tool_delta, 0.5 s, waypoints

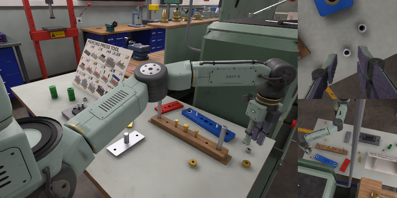R 372 422 508, 0 100 1, 96 0 29, 32. Base. Camera 485, 1 47 88, 100 -2 0

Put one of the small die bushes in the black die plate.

R499499535500499500500 B500500500
